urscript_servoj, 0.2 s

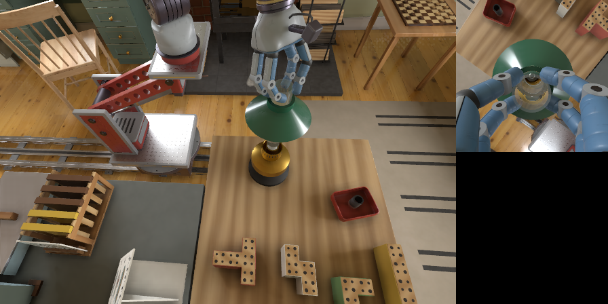R joints 52 14 99 0 48 90, 630 -460 356, 19 -25 -95, -79 -62 0, 18, tips 19 -17 146, 18 17 145, -18 20 146, -18 -20 146. Torso joints 429. Base. Camera 567 -815 702, -9 51 -86, 100 7 -6
servoj([0.9105, 0.2506, 1.7359, -0.0013, 0.8382, 1.5665])
rq_move(220)
set_thumb([0.019, -0.017, 0.146])
set_index([0.018, 0.017, 0.145])
set_middle([-0.018, 0.020, 0.146])
set_ring([-0.018, -0.020, 0.146])
set_torso([0.429])
set_base([0.000, 0.000, 0.0000])

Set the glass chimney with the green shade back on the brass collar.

servoj([0.9143, 0.2617, 1.7622, 0.0116, 0.8008, 1.5565])
rq_move(249)
set_thumb([0.018, -0.003, 0.140])
set_index([0.019, -0.005, 0.135])
set_middle([-0.017, -0.004, 0.135])
set_ring([-0.017, 0.006, 0.134])
set_base([0.000, 0.000, 0.0001])
